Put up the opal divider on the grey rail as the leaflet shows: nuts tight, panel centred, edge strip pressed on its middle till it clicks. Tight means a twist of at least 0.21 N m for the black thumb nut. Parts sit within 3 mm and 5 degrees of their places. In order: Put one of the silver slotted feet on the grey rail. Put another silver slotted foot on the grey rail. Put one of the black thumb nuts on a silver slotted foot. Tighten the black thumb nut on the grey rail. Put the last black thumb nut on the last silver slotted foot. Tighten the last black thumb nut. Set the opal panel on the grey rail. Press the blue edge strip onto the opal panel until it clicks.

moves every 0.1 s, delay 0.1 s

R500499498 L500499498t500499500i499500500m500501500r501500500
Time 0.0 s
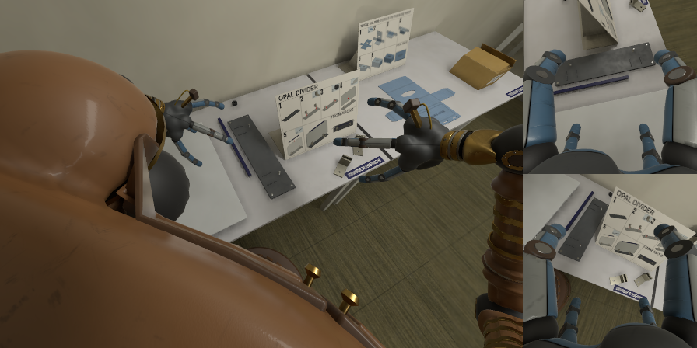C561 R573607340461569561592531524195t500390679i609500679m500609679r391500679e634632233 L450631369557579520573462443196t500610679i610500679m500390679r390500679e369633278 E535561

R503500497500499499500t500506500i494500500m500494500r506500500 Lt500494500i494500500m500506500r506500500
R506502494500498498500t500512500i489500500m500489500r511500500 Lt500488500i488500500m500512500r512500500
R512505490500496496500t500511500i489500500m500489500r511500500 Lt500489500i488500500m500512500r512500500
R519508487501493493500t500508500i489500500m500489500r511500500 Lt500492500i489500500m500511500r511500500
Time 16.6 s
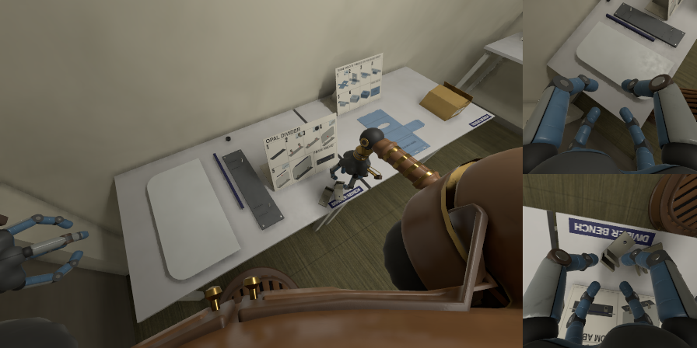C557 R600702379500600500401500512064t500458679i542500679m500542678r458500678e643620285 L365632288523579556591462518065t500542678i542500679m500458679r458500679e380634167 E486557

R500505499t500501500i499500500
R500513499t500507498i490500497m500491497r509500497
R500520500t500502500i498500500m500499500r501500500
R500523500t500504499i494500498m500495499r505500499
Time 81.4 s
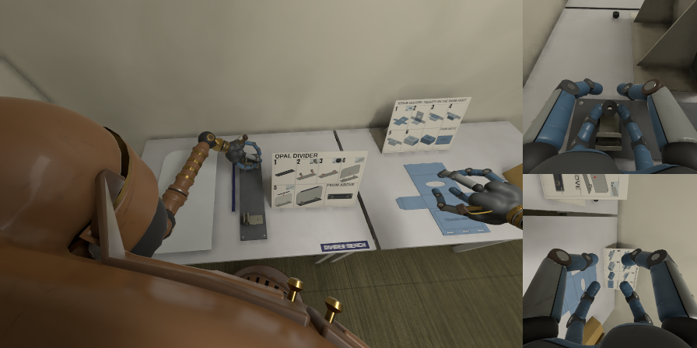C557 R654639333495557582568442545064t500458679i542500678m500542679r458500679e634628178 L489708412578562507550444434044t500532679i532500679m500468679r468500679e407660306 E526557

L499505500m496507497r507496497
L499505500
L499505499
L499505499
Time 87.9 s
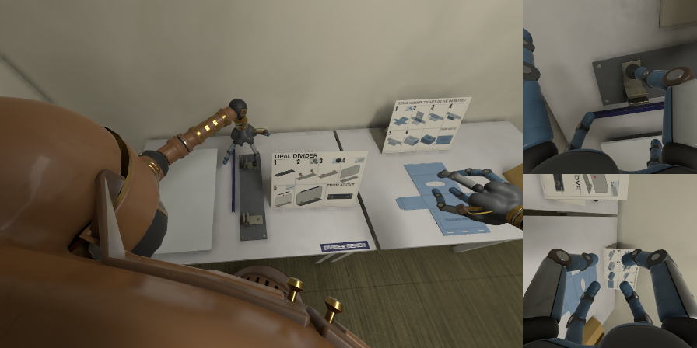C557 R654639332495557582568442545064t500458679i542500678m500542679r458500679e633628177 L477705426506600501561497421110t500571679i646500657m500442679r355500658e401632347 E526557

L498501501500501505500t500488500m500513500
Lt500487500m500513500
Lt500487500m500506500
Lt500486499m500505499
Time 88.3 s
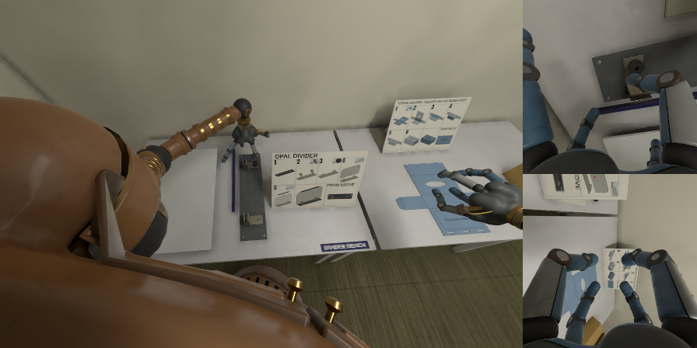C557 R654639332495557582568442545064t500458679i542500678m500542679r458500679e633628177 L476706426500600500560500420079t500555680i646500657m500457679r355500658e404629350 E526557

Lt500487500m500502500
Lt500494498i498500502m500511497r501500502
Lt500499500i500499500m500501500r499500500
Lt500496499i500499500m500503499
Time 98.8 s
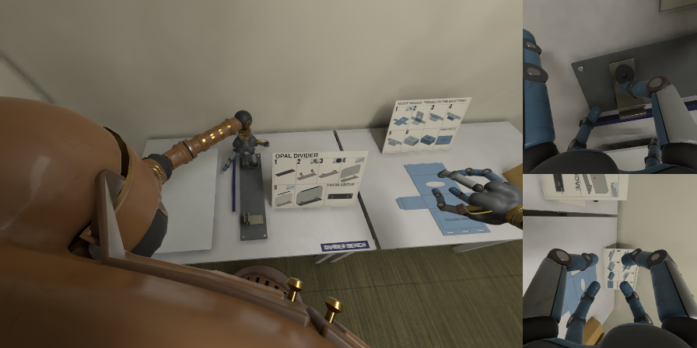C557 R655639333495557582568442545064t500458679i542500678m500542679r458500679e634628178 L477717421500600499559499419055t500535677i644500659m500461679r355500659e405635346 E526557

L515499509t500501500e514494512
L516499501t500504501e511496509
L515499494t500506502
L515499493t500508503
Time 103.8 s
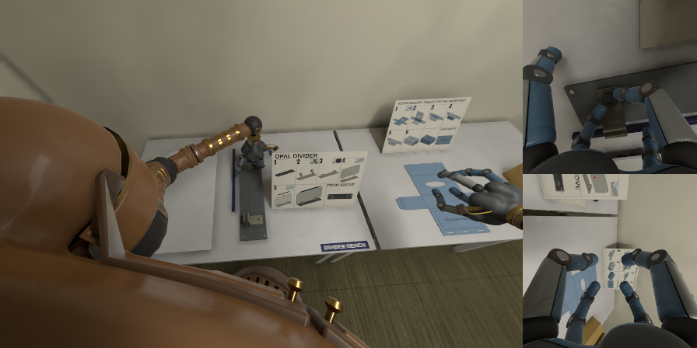C557 R654639333495557582568442545064t500458679i542500678m500542679r458500679e634628178 L487717411500600499557500418025t500522675i615500677m499478675r378500675e408637345 E526557

L500499500500510500500
L500499500501510499500
L501498500501511499500
L501498500500511500500
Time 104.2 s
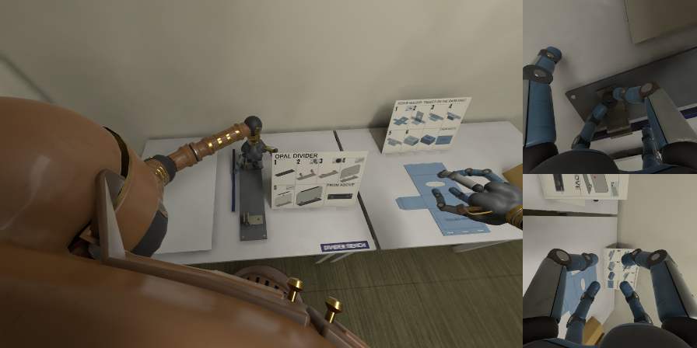C557 R654639333495557582568442545064t500458679i542500678m500542679r458500679e633628178 L487717411500600500546500411025t500522675i615500677m499478675r380500676e407636345 E526557

L501499500500510500500
L501499499500510500500e499493507
L501498499500510500500
L501498499500510500500
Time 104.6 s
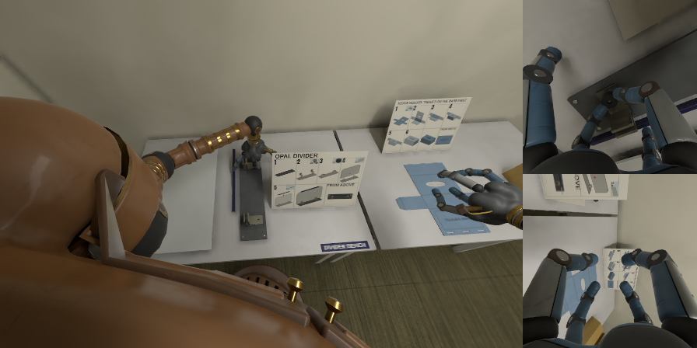C557 R654639333495557582568442545064t500458679i542500678m500542679r458500679e634628178 L487717411500600499530499404025t500522675i615500677m498478675r380500676e406633348 E526557

L501499499501511499500
L502499499501510499500t500480488m504529481r501500500
L501498499500506500500
hold
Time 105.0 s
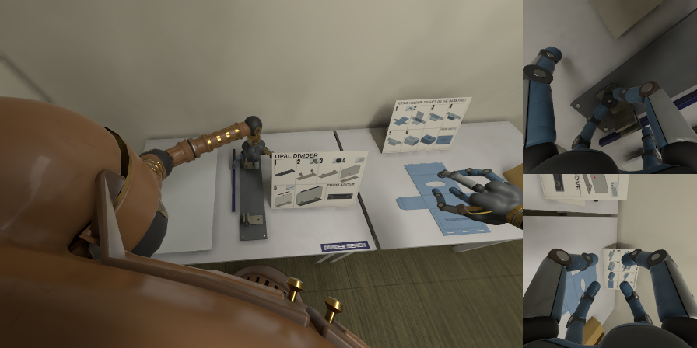C557 R654639333495557582568442545064t500458679i542500678m500542679r458500679e634628178 L488717411500600500517500401025t500522675i615500677m498478675r381500676e405632348 E526557

Lr503500501
hold
hold
L502499499500504499500
L502499499500508499500
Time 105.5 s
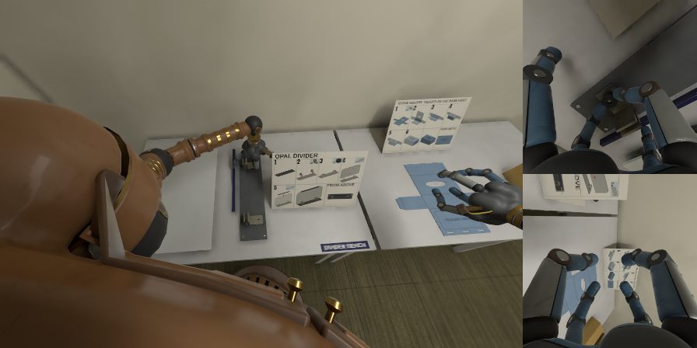C557 R654639333495557582568442545064t500458679i542500678m500542679r458500679e634628178 L487717411500600499516500401025t500522675i615500677m499478675r383500677e405631349 E526557

L502498499501510500500
L502498499501510500500
L502499499500510499500e500493506
L502499499500510499500
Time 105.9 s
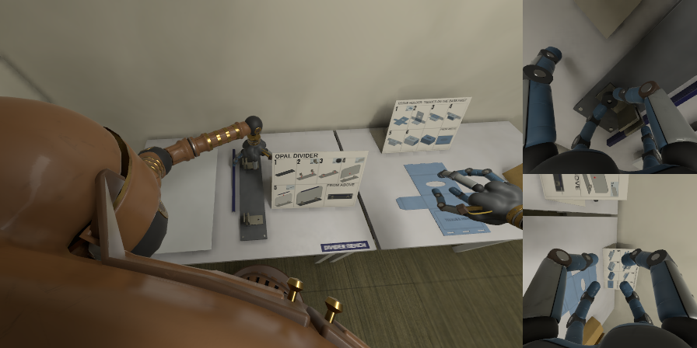C557 R654639333495557582568442545064t500458679i542500678m500542679r458500679e634628177 L487717411500600500503500400025t500522675i615500677m499478675r383500677e405630350 E526557

L502498499500510500500
L502498498500510500500
L502499498500510499500
L502499498500510499500
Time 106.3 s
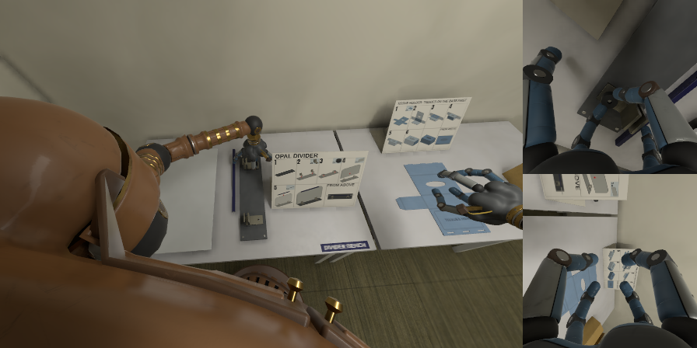C557 R654639333495557582568442545064t500458679i542500678m500542679r458500679e634628177 L487717411500600499488499401025t500522675i615500677m499478675r383500677e404628352 E526557

L502498498500510500500
L502498498500510500500
hold
L502499498501502499500t499480488m504529481r501500500
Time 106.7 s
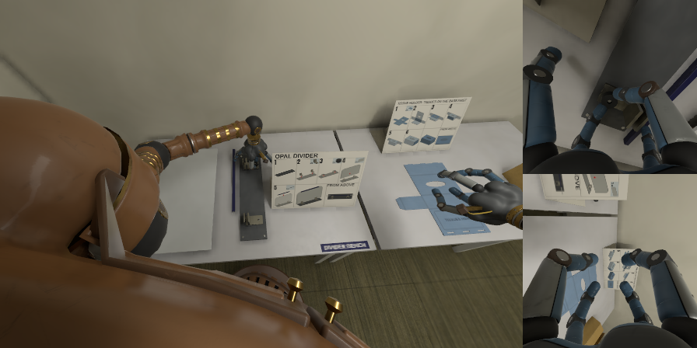C557 R654639332495557582568442545064t500458679i542500678m500542679r458500679e634628177 L487717411499600499472499404025t500522675i615500677m499478675r383500677e404626353 E526557

hold
hold
L502499498500504500500
L502499498500509500500
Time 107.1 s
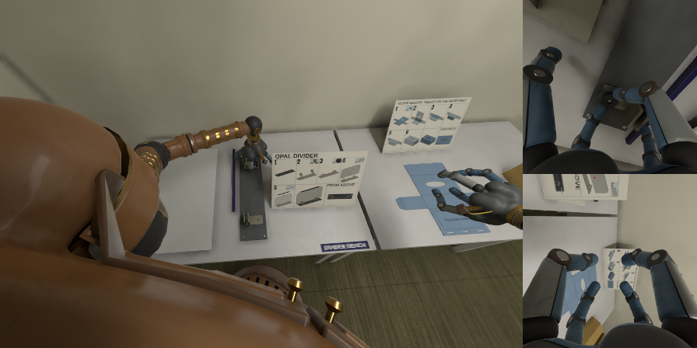C557 R654639333495557582568442545064t500458679i542500678m500542679r458500679e634628177 L487717411500600500471500404025t500521675i615500677m499477675r385500677e403626353 E526557

L502499498500511499500
L502498498500510499500e501493506
L502498498500510500500
L502499497500511500500t499480488m505530481
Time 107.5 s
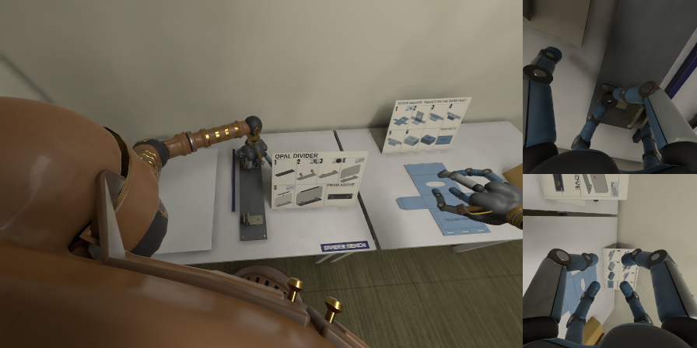C557 R654639332495557582568442545064t500458679i542500678m500542679r458500679e634628177 L487717411500600500459500409025t500522675i615500677m499477675r385500677e403624354 E526557

L502499497500511499500
L502499497500510499500
hold
L502499497500502500500
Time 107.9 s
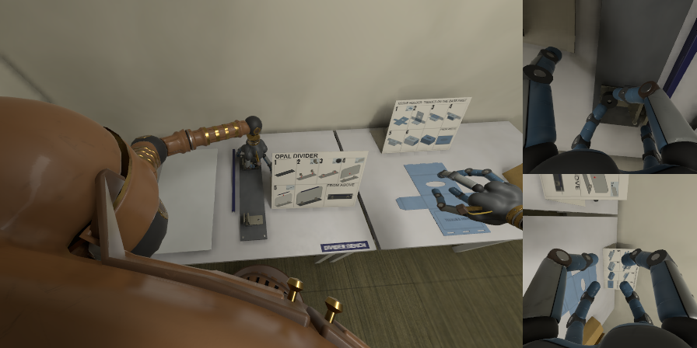C557 R654639332495557582568442545064t500458679i542500678m500542679r458500679e634628177 L487717411500600500444500417025t500521675i615500677m499477675r385500677e402622355 E526557

hold
hold
Lt500509500m500493500
Lt500511499
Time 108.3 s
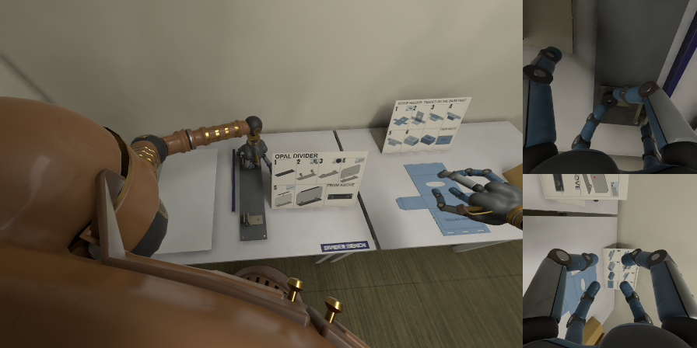C557 R654639332495557582568442545064t500458679i542500678m500542679r458500679e634628177 L487717411500600500444500417026t500523675i615500677m499477675r385500677e402622355 E526557

Lt500510498
Lt500504501m501493499
Lt500500503m501493501
Lt500499504m501496503
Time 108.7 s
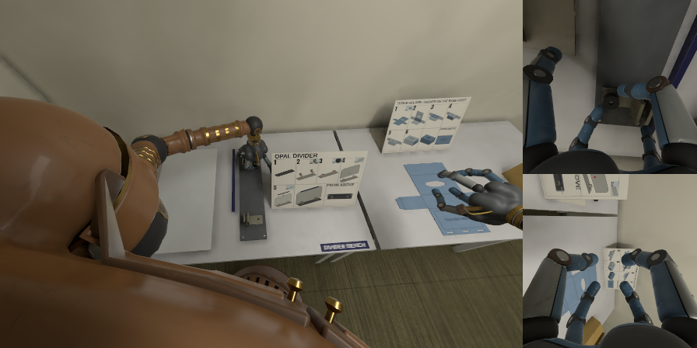C557 R654639333495557582568442545064t500458679i542500678m500542679r458500679e633628178 L488717411500600500443500418043t500532675i615500677m499469674r385500677e402622355 E526557

Lt500500503m501501503
Lm500502502
Lm500501501
Lm500500501
hold
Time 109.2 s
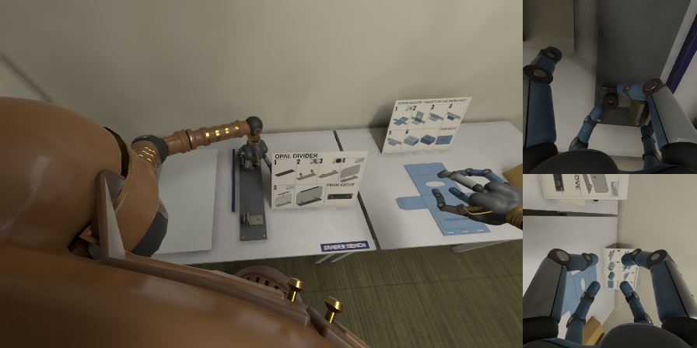C557 R654639333495557582568442545064t500458679i542500678m500542679r458500679e633628177 L488717411500600500443500418045t500532679i615500677m500467679r385500677e402622355 E526557

hold
hold
hold
L500499500
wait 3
L498500500500485500500t500499499i530500481m500502499r470500481
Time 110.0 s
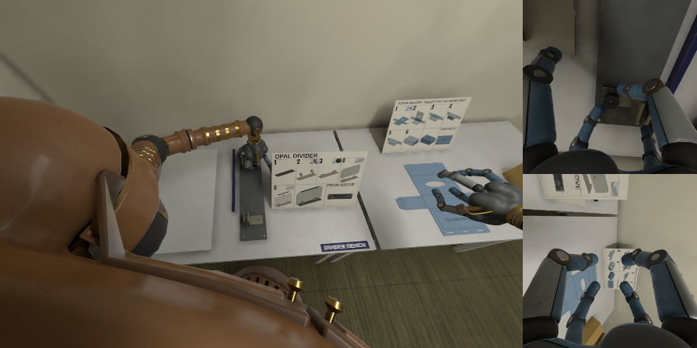C557 R654639332495557582568442545064t500458679i542500678m500542679r458500679e633628177 L488717411500600500443500418045t500532679i615500677m500467679r385500677e403622355 E526557

L497500501500469500500t500494497i527500484m500509496r473500484e503512492
L497500500500464500500t500498500i523500485m500503499r477500484
L499499499500464500500t500494498i504500497m500510496r496500497
L499499499500464500500t500489495i493500505m500516492r507500505e506515491
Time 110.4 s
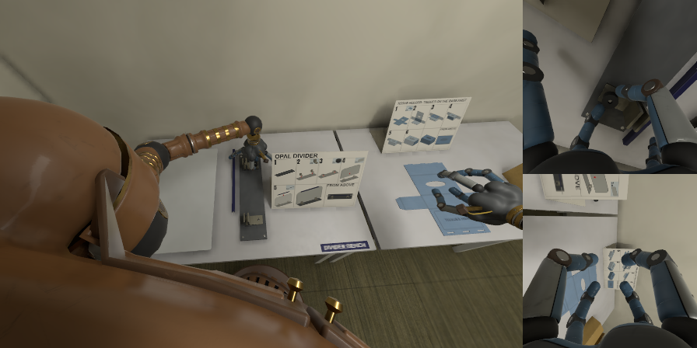C557 R654639332495557582568442545064t500458679i542500678m500542679r458500679e633628177 L487717411500600499491499400035t500528677i644500660m500474676r356500660e404629351 E526557

L499499499500464500500t500503502i502500498m500496503r498500498
L499500499500464500500m499492504r495500496
L499499499500464501500t500508504m497491505e509514490
L500499499500464501500t500503501m499496502
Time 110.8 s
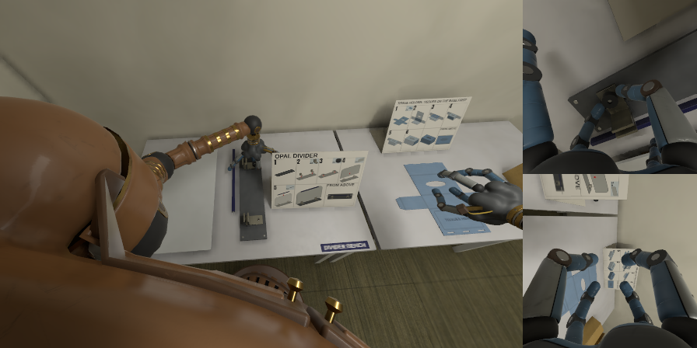C557 R654639332495557582568442545064t500458679i542500678m500542679r458500679e633628177 L487717411500600499546499411042t500530679i645500658m500469679r354500658e406635346 E526557

L500500499500467500500m500499500
L499501499501480500500t500499499m500501499e505507495
hold
hold
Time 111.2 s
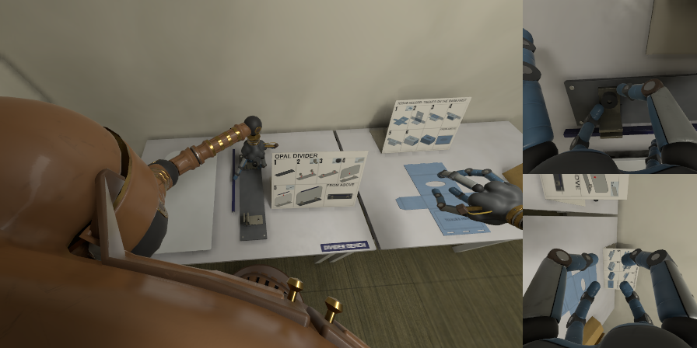C557 R654639333495557582568442545064t500458679i542500678m500542679r458500679e633628178 L487717411500600500572500430042t500531679i645500658m500469679r354500657e408639343 E526557

hold
Lt500496500m500505500
hold
Lt500496500m500506500
Lt500496500m500506499
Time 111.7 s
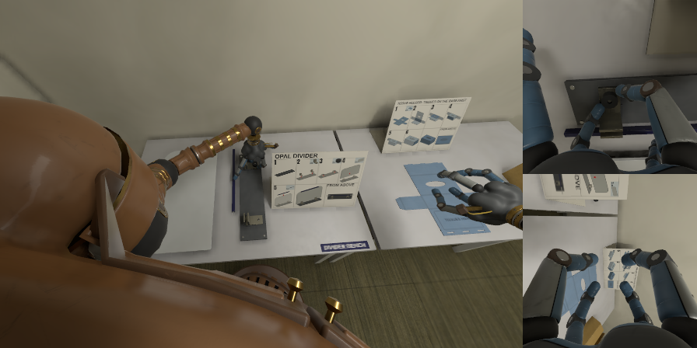C557 R654639333495557582568442545064t500458679i542500678m500542679r458500679e633628178 L487717411500600500571500430036t500527679i645500658m500472679r354500658e408639343 E526557

Lt500496500m500506499
Lt500496500m500501499
L500499499t500496498m500507496
Lt500486492i495500504m500522487r503500503
Lt500478486i492500506m500536477r507500506
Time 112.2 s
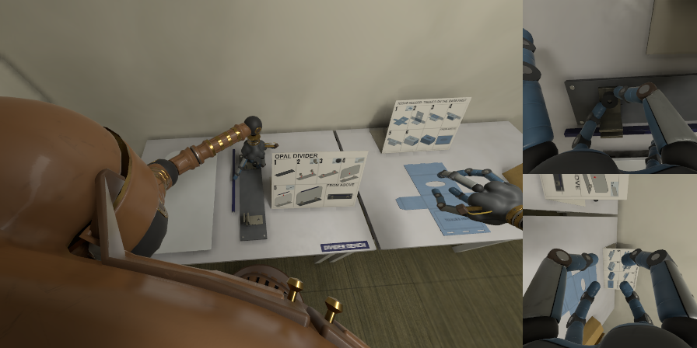C557 R654639333495557582568442545064t500458679i542500678m500542679r458500679e633628177 L487717411500600500571500430028t500523679i645500658m500476679r354500658e408639343 E526557

Lt500475484i492500506m500539473r509500507
Li492500506m500538474r508500506
Li492500505r508500506
Li492500505r508500505
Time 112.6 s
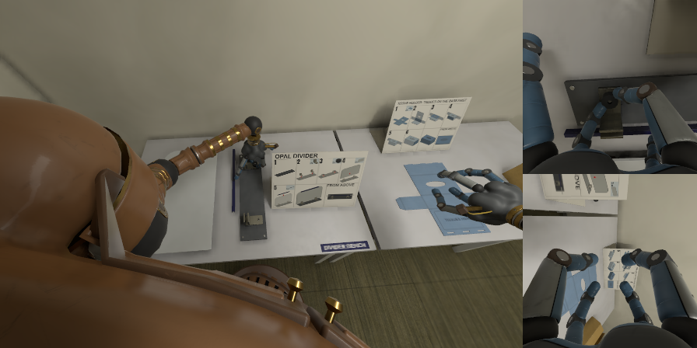C557 R654639332495557582568442545064t500458679i542500678m500542679r458500679e633628177 L487717411500600500571500430024t500521678i635500666m500478678r364500665e408639343 E526557

Li492500505r508500505
Li493500504r508500505
Li493500504r508500505
Li493500504r509500505
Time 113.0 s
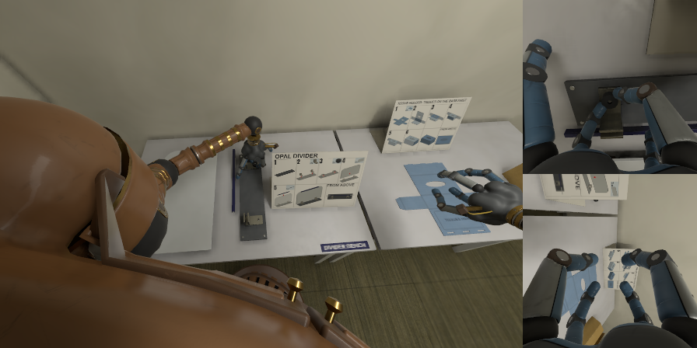C557 R654639332495557582568442545064t500458679i542500678m500542679r458500679e633628177 L487717411500600500571500430024t500521678i627500671m500478678r372500671e408639343 E526557

hold
Li495500503
Li495500503r503500501
hold
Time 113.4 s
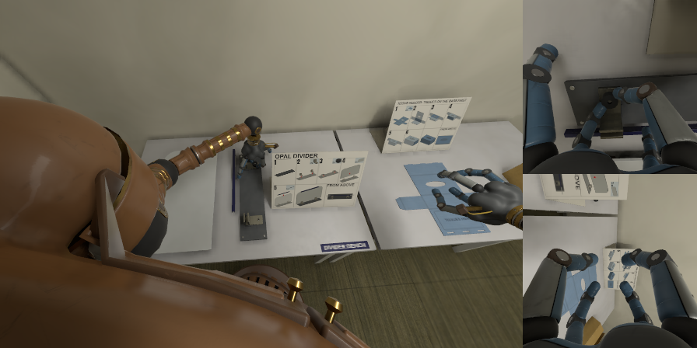C557 R654639332495557582568442545064t500458679i542500678m500542679r458500679e633628177 L487717411500600500571500430024t500521678i620500675m500478678r381500676e408639343 E526557

Lr503500501
hold
L499498499500502500500
L500498499500506500500
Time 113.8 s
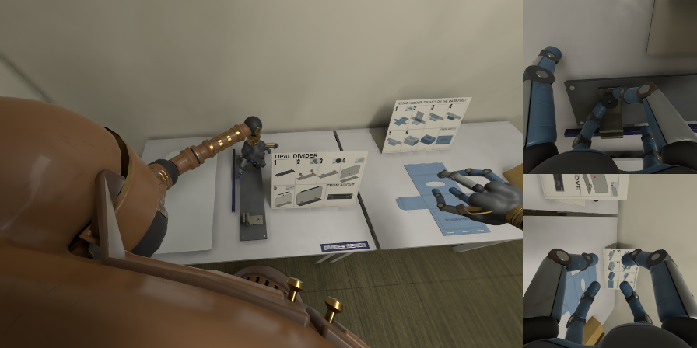C557 R654639332495557582568442545064t500458679i542500678m500542679r458500679e633628177 L487717411500600500571500429024t500521678i616500677m500478678r384500677e408639343 E526557

L500498499500509500500
L500498499500510500500
L500498499500510500500
L499498499500510500500t500477485m504537475
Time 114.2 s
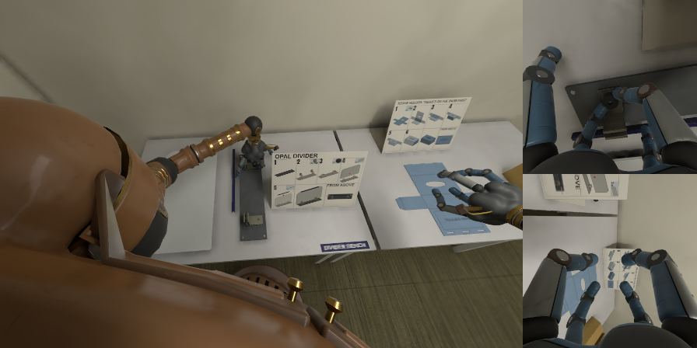C557 R654639332495557582568442545064t500458679i542500678m500542679r458500679e633628177 L488717411500600500560500420024t500521677i616500677m496478678r384500677e408638344 E526557

L499498499500510500500
L499498499500510500500m507536475
L499498499500510500500
L500498499500510500500
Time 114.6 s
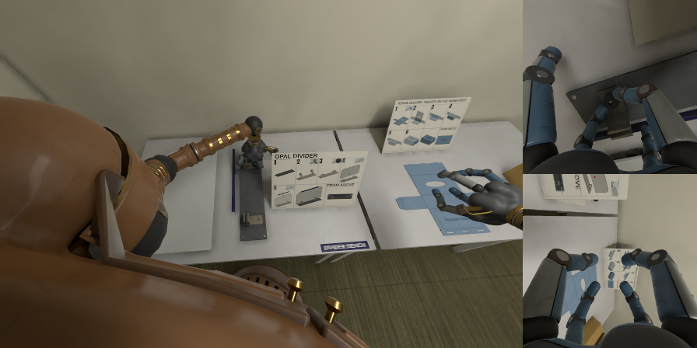C557 R654639332495557582568442545064t500458679i542500678m500542679r458500679e633628177 L488717411500600500548500412023t500521677i616500677m495478678r384500677e407636345 E526557

L500498499500511500500e499492507
L499498499500511499500t499477485m509536475
L499498499500510499500
L500498499500510500500t499477485m511536475
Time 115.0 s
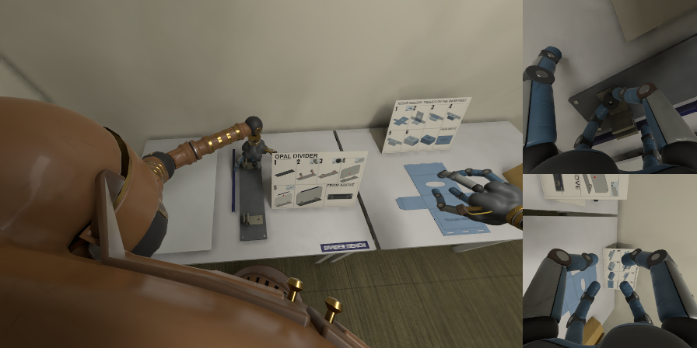C557 R654639332495557582568442545064t500458679i542500678m500542679r458500679e633628177 L488717411500600500533500406023t500521677i616500677m494478678r384500677e406634347 E526557

L500498499500511500500
L500498499500511500500
L500498499500508500500
Lt499477485m513536475
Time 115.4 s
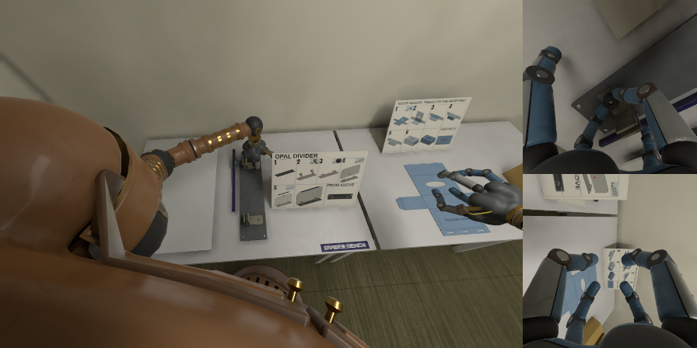C557 R654639332495557582568442545064t500458679i542500678m500542679r458500679e633628177 L488717411500600500517500402023t500521677i616500677m494478677r384500677e406632348 E526557

Lt498477485
Lt499477485m514536475
Lt498477485
L499498499500503500500t498477485m514536475
L500498499500507500500t498477485
L500498499500509500500t498477485m514536475e500493507
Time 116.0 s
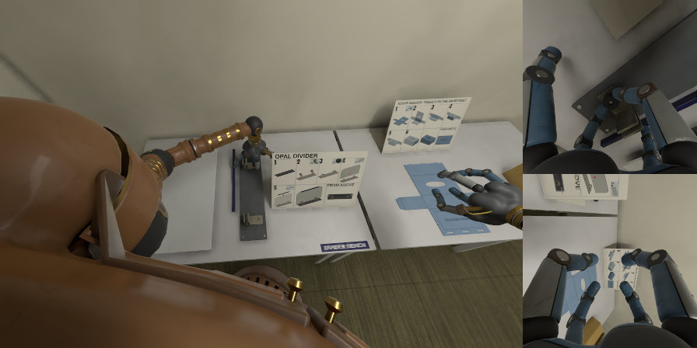C557 R654639332495557582568442545064t500458679i542500678m500542679r458500679e633628177 L488717411500600500516500401023t500521677i616500677m495479678r384500677e406632349 E526557

L500498499500510500500t498477485
L499498499500510500500t498477485m515536475
L499498499500509499500t497477485
L499498499500509499500t497477485
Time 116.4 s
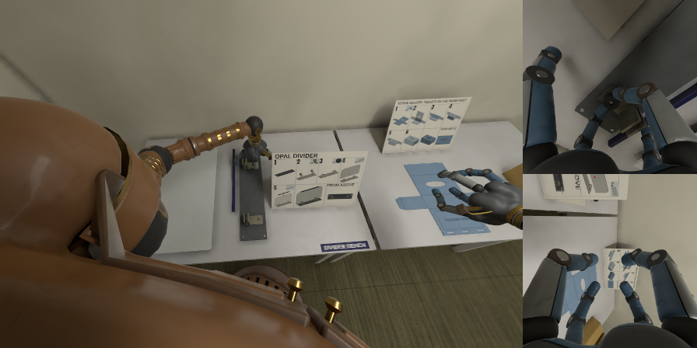C557 R654639332495557582568442545064t500458679i542500678m500542679r458500679e633628177 L488717411500600500502500400023t500521677i616500677m495479677r384500677e405630350 E526557

L499498499500510500500t497477485m515536475
L500498499500508500500t497477485m516536475
L500498499500504500500t497477485
L499498499t497477485
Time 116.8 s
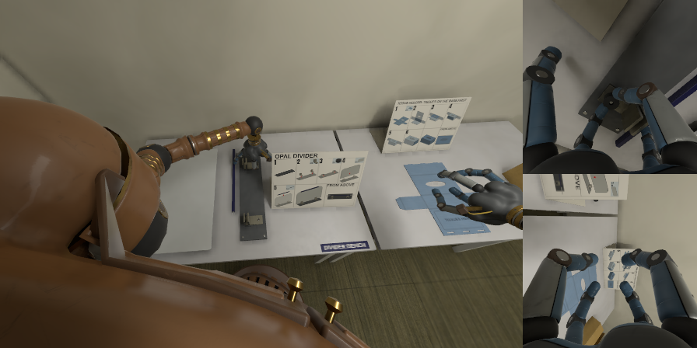C557 R654639332495557582568442545064t500458679i542500678m500542679r458500679e633628177 L488717411500600500490500400023t500521677i616500677m495479678r384500677e404628351 E526557

Lt497477485m517535475
Lt497477485
Lt497477485
Lt497477485
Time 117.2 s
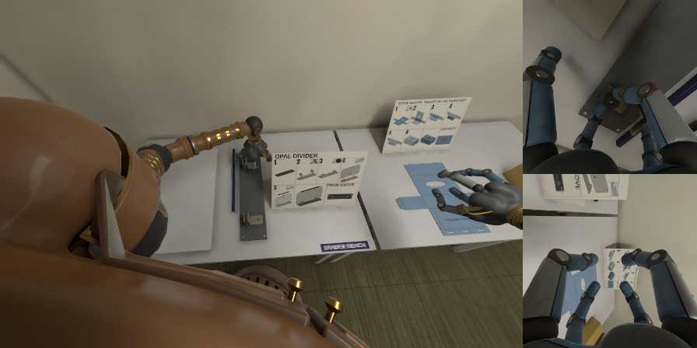C557 R654639332495557582568442545064t500458679i542500678m500542679r458500679e633628177 L488717411500600500490500401023t500521677i616500677m497479678r384500677e404628351 E526557

L500497499t497477485
Lt497477485
Lt497477485
Lt497477485
Lt496477485
L500497498500502500500t496477485
L500497498500506500500t496477485
L500497498500509500500t496477485
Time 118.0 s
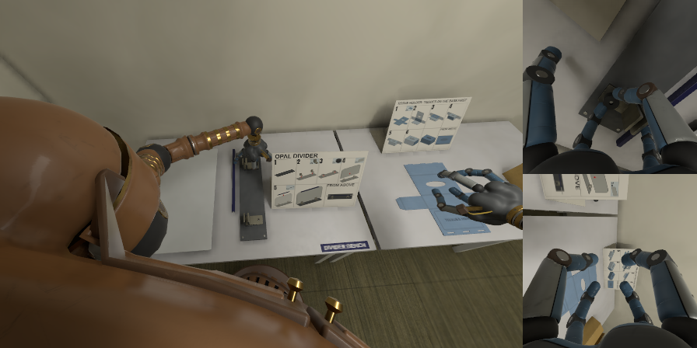C557 R654639332495557582568442545064t500458679i542500678m500542679r458500679e633628177 L488717411500600500487500401023t500521677i616500677m498479678r384500677e404628351 E526557

L500497498500511500500t497477485
L499497498500512500500t496477485e500492507
L499497498499511500500t496477485m515536475
L499497498499511500500t496477485
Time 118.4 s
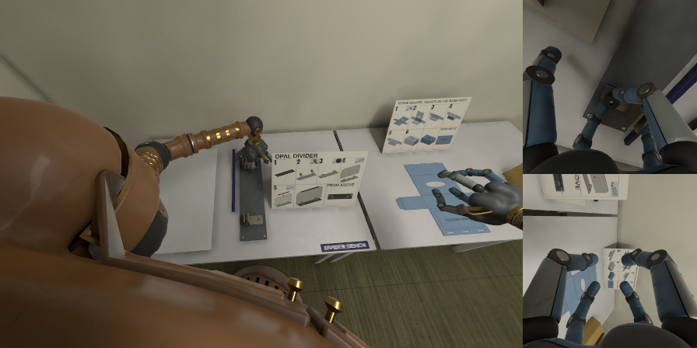C557 R654639332495557582568442545064t500458679i542500678m500542679r458500679e633628177 L488717411500600500474500403023t500521677i616500677m498479678r384500677e403626352 E526557

L500497499500511500500t496477485m515536474
L500497498500511500500t496477485
L500497498500511499500t496477485m516536474
L499498499500512499500t496477485
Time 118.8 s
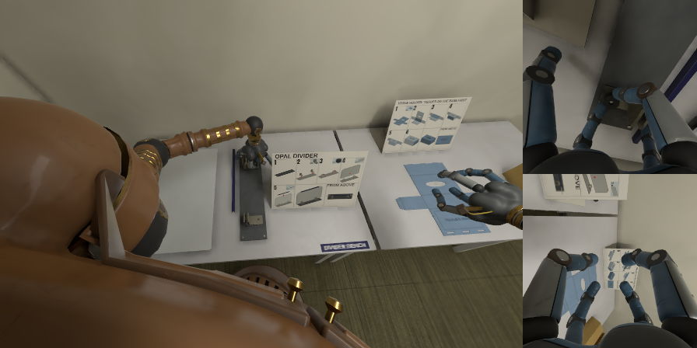C557 R654639332495557582568442545064t500458679i542500678m500542679r458500679e633628177 L488717411500600500461500408023t500521677i616500677m498478678r384500677e403625353 E526557

L499498498500512500500t496477485
L499497498500511500500t496477485
Lt496477485
Lt496477485m518536473
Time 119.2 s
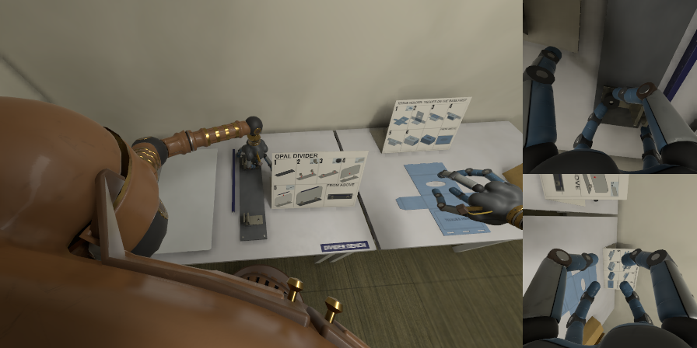C557 R654639332495557582568442545064t500458679i542500678m500542679r458500679e633628177 L488717411500600500448500415023t500521677i616500677m497478678r384500677e402623354 E526557

Lt496477485
Lt496477485
L500498499t499497496m509513491
Lt500510498m500493500
hold
Lt500510498m500493499
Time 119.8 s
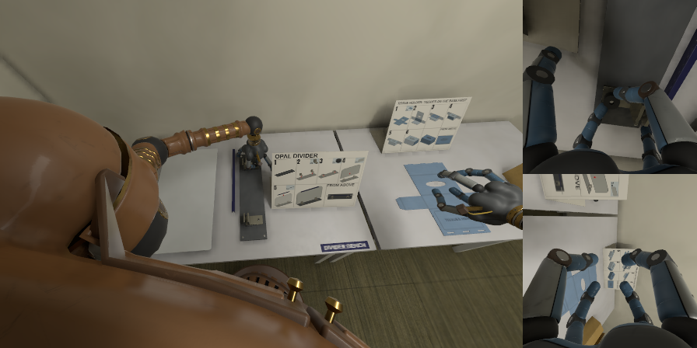C557 R654639332495557582568442545064t500458679i542500678m500542679r458500679e633628177 L488717411501600500448500415027t500524676i616500677m497477677r384500677e403623354 E526557

Lt500504502m500492501
Lt500501503m501495501
Lt500499504m502497502
hold
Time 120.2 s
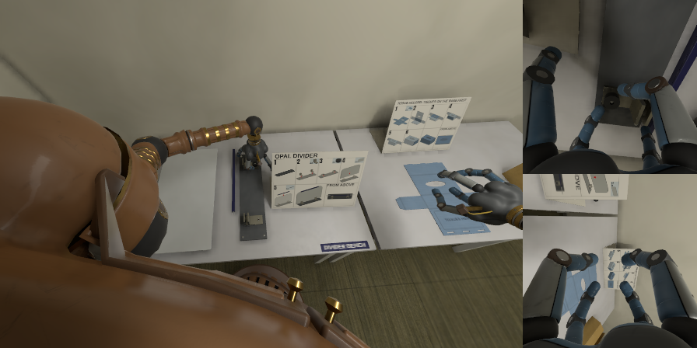C557 R654639333495557582568442545064t500458679i542500678m500542679r458500679e633628178 L488716411500600500447500415045t500532677i616500677m498468678r384500677e403623355 E526557

hold
hold
Lm501501500
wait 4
L499500499
hold
hold
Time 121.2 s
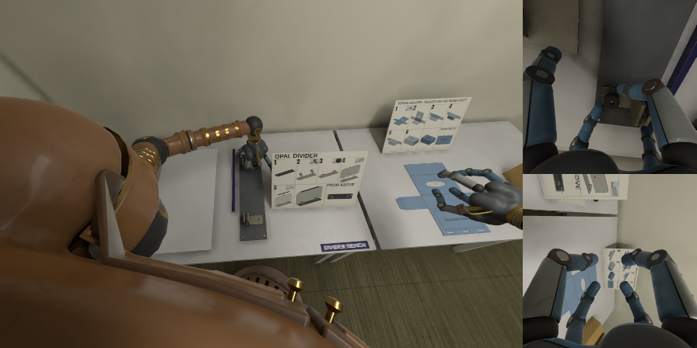C557 R654639333495557582568442545064t500458679i542500678m500542679r458500679e633628177 L488717411500600500447500415044t500532679i616500677m500468679r384500677e403623355 E526557

hold
L498499501500485500500t500499500i530500481m500501500r470500481e503502500
L497499501500470500500
L497500500500465500500
L499500499500465500500
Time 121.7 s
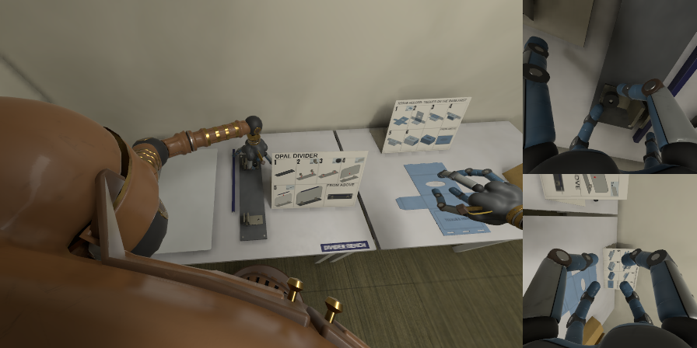C557 R654639332495557582568442545064t500458679i542500678m500542679r458500679e633628177 L488717411500600500467500406043t500531679i639500664m500469679r361500664e403625353 E526557

L499499499500465500500r498500498e507513492
L499499499500465500500i501500499
L499500499500465500500r499500499
L500500499500466501500r497500497e510515492
